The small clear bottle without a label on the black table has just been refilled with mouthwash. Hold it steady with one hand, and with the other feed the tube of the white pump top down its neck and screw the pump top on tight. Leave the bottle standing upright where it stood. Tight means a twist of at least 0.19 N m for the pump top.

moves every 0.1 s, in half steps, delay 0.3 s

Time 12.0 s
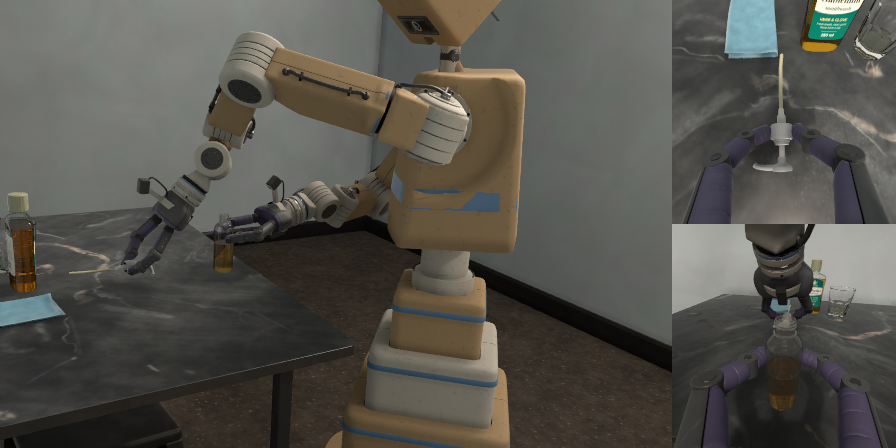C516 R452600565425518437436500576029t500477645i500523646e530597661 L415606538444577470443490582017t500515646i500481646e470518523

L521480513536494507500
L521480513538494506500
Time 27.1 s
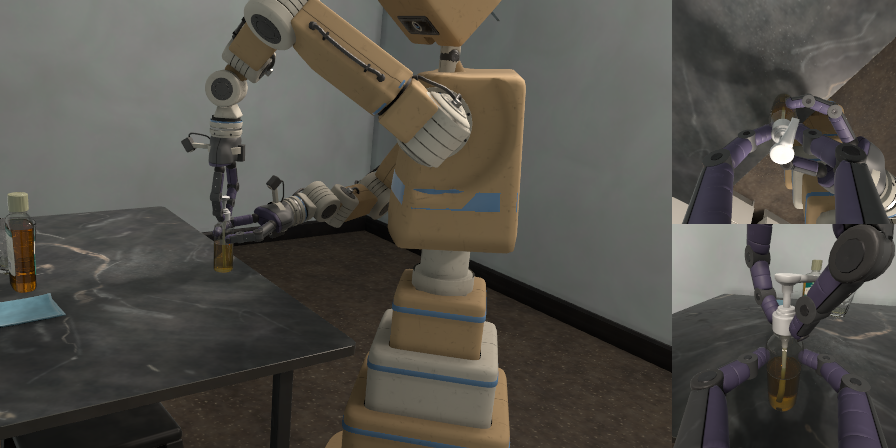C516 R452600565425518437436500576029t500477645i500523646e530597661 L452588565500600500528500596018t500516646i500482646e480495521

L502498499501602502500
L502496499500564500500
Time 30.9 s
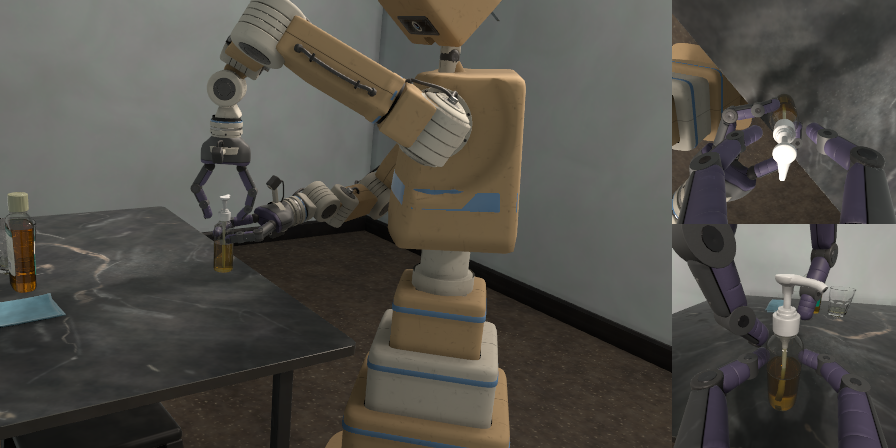C516 R452600565425518437436500576029t500477645i500523646e530597661 L452588565500600500400500500046t500532646i500469646e476502518

hold
Lt500495500
Lt500495500i500504500
Lt500495500i500504500
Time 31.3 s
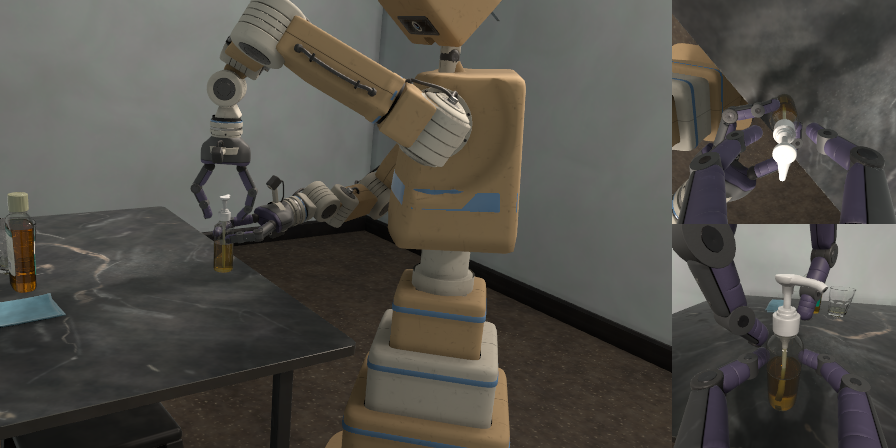C516 R452600565425518437436500576029t500477645i500523646e530597661 L452588565500600500400500500045t500531646i500470646e476502518

Lt500495500i500504500
Lt500495500i500504500
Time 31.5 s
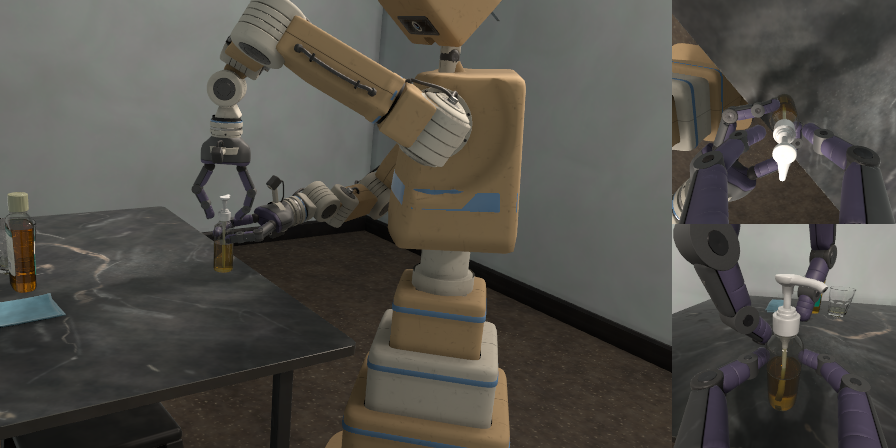C516 R452600565425518437436500576029t500477645i500523646e530597661 L452588565500600500400500500037t500527646i500473646e476502518

Lt500495500i500504500
Lt500495500i500504500
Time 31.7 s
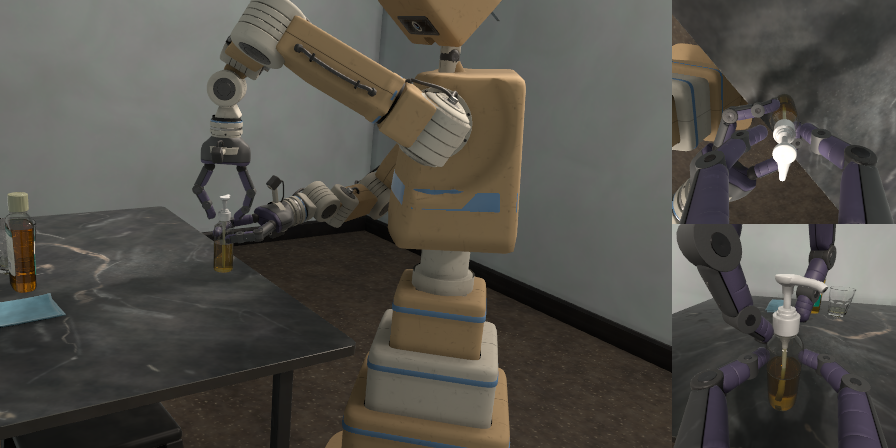C516 R452600565425518437436500576029t500477645i500523646e530597661 L452588565500600500400500500032t500524646i500475646e476502518

Lt500499500i500504500
Lt500501500i500504501
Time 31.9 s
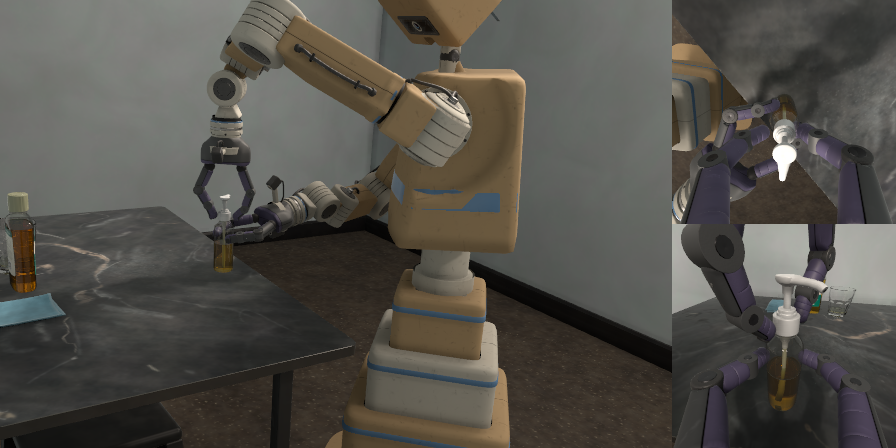C516 R452600565425518437436500576029t500477645i500523646e530597661 L452588565500600500400500500027t500521646i500478646e476502518

Li500504500
Lt500493498i500506498
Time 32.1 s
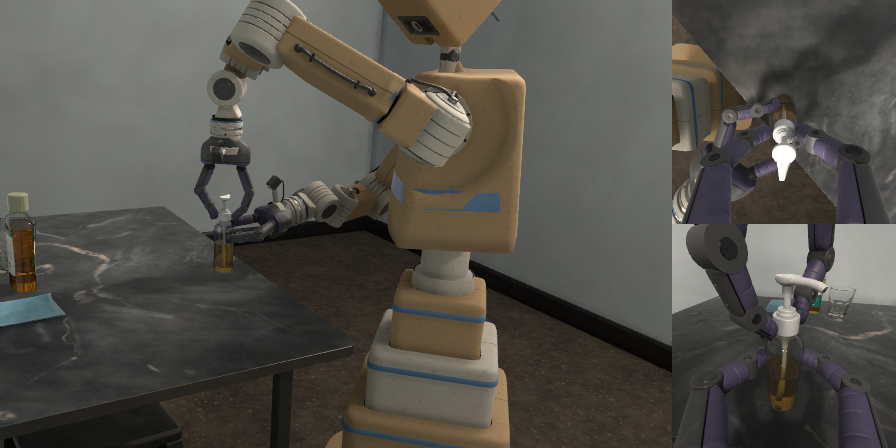C516 R452600565425518437435500576029t500477645i500523646e530597661 L452588565500600500400500500023t500519646i500480646e476502518

Lt500482493i500520491
Lt500473487i500532482
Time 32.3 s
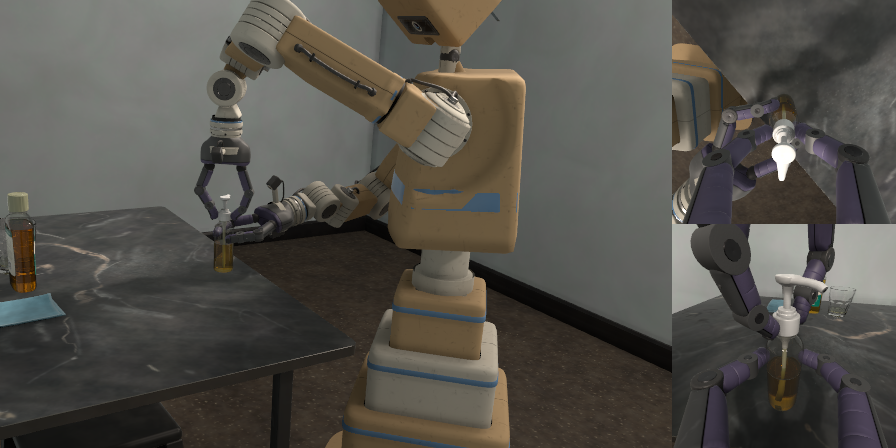C516 R452600565425518437436500576029t500477645i500523646e530597661 L452588565500600500400500500022t500520646i500481647e476502518

Lt500473486i500535479
L503498501500524500500t500473486i500536479
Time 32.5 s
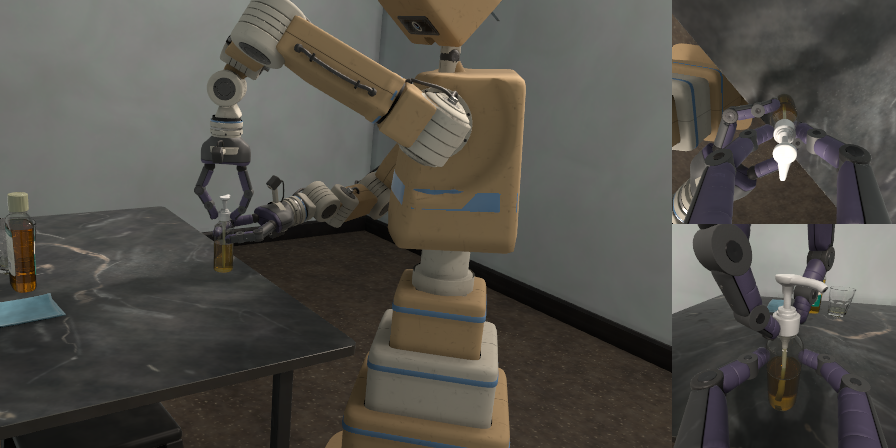C516 R452600565425518437436500576029t500477645i500523646e530597661 L452588565500600500400500500021t500520646i500483647e476502518

L503498501500568500500t500474487
L503496501500598500500
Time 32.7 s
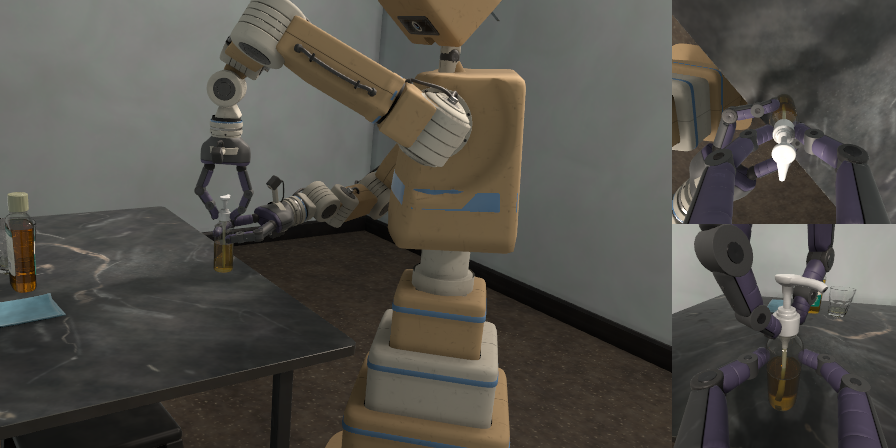C516 R452600565425518437435500576029t500477645i500523646e530597661 L452588565500600500400500500017t500517646i500483646e476502518

L503496501500608500500e512480509
L503496501500612500500
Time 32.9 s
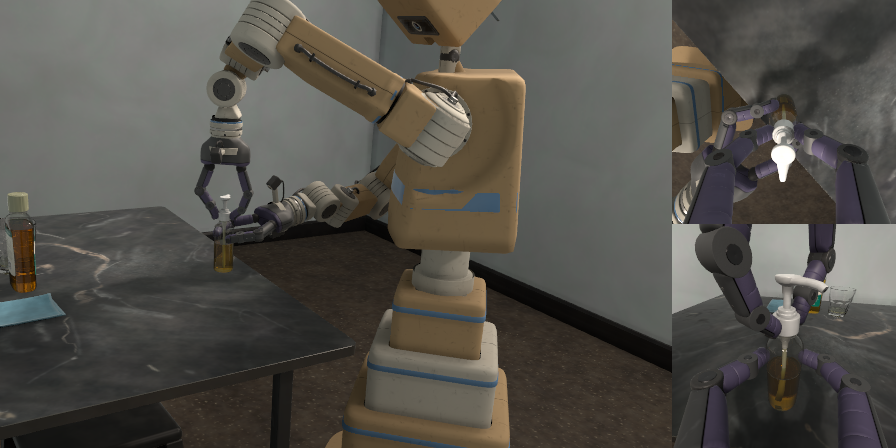C516 R452600565425518436435500576029t500477645i500523646e530597661 L452588565500600500400500507016t500517645i500484646e476502518

L504496500500612500500
L503498501501612502500
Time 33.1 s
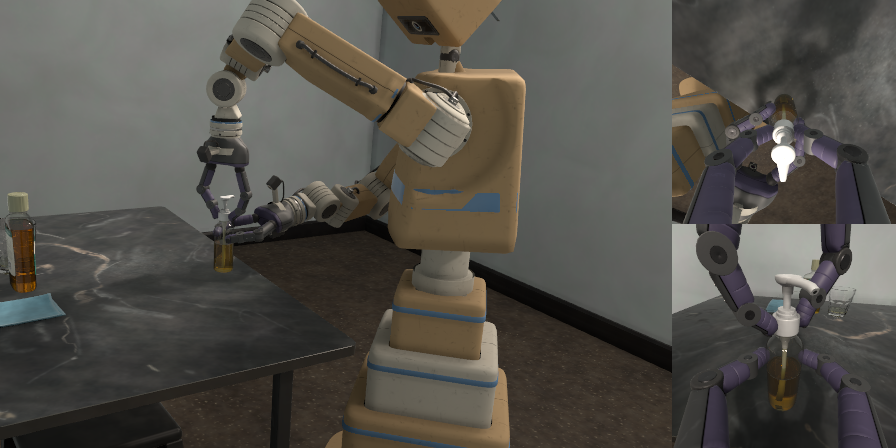C516 R452600565425518437435500576029t500477645i500523646e530597661 L452588565500600500409500541016t500517645i500484646e476501519

L502498499501612502500
L502496499500612500500
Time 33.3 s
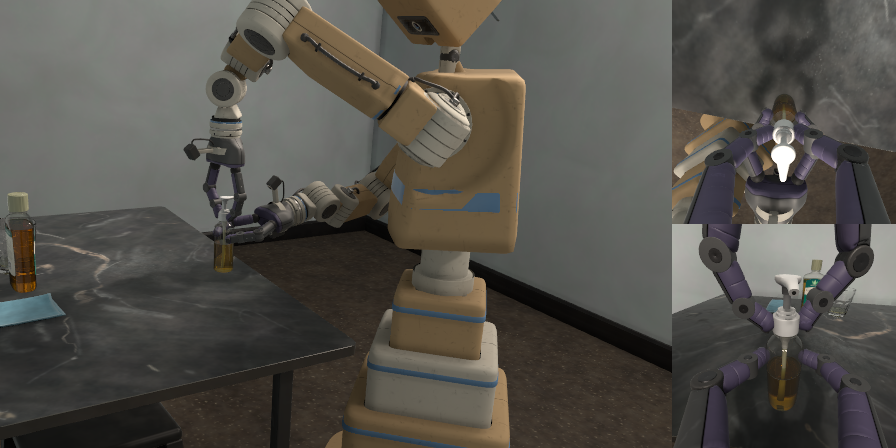C516 R452600565425518437435500576029t500477645i500523646e530597661 L452588565500600500432501574016t500517645i500484646e478498520

L503496501500610500500e500500504
L503498501500610500500
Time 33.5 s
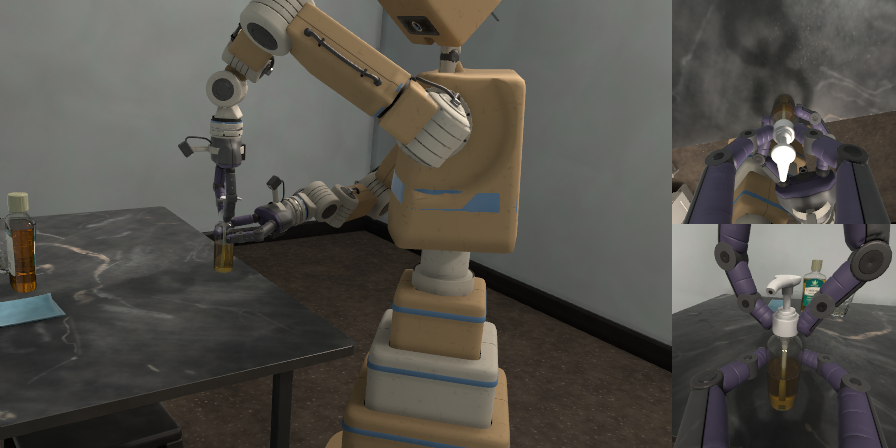C516 R452600565425518437436500576029t500477645i500523646e530597661 L452588565500600500468500595016t500517645i500484646e479497521

L502498499500612500500e496506500
L503496498500588500500
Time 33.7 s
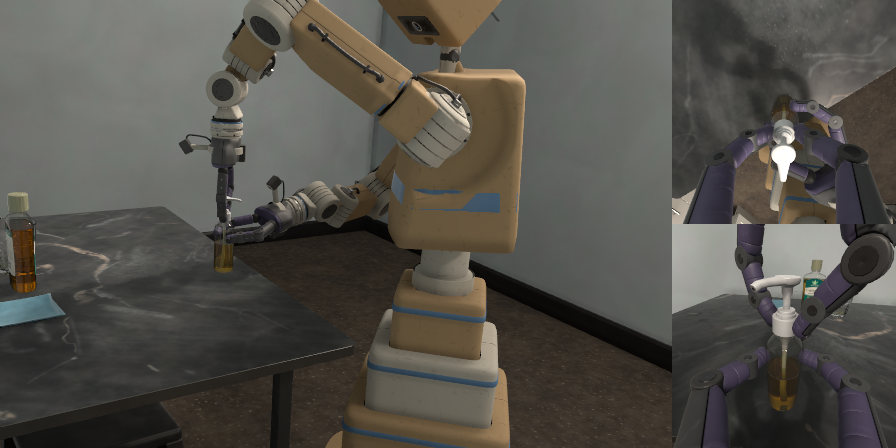C516 R452600565425518437435500576029t500477645i500523646e530597661 L452588565500600500509500600016t500517645i500484646e480495522

L502496499500542500500
hold
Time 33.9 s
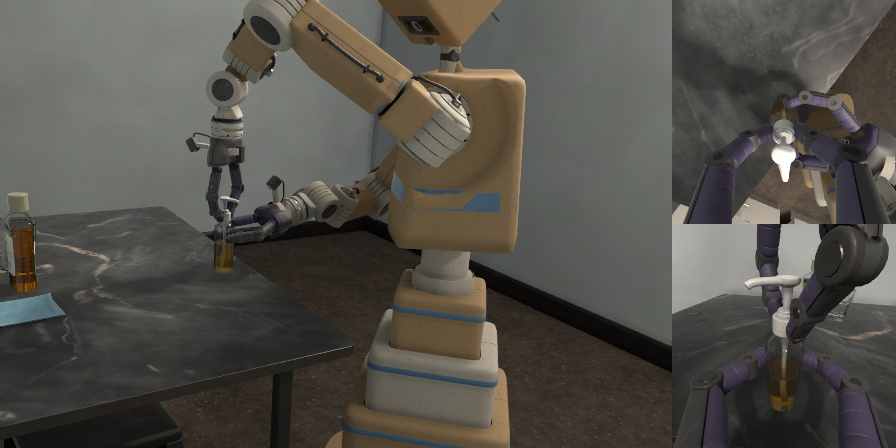C516 R452600565425518437436500576029t500477645i500523646e530597661 L452589565500600500547500588016t500516645i500484646e480495522

hold
hold
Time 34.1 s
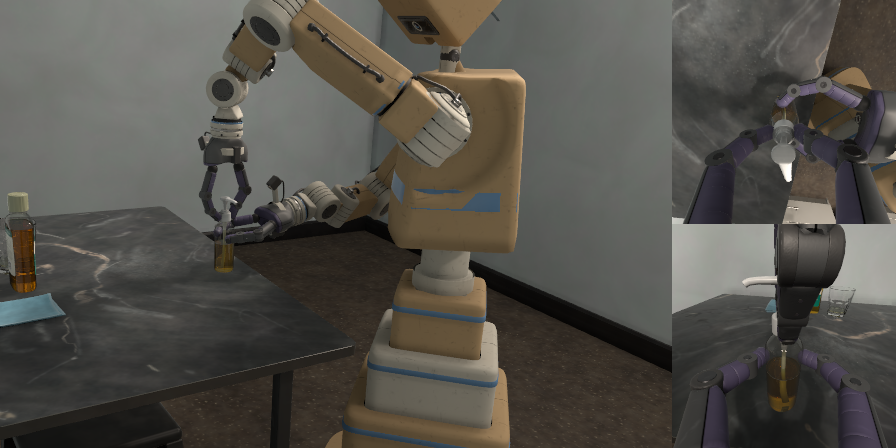C516 R452600565425518437436500577029t500476645i500522645e530597661 L452588565500600500574500567016t500517645i500484646e480495521

L503498501500516500500
L503498501500530500500
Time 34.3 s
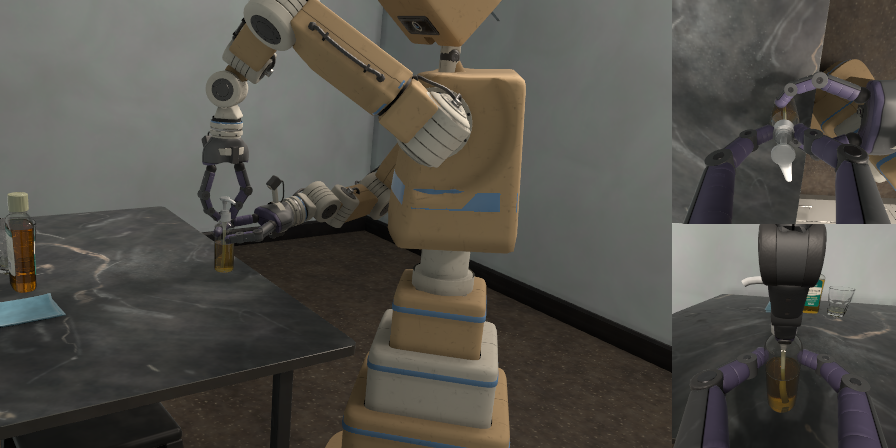C516 R452600565424518437436500577029t500476645i500522645e530597660 L452588565500600500577500563016t500517645i500483646e480495521

L503496498500524500500
hold
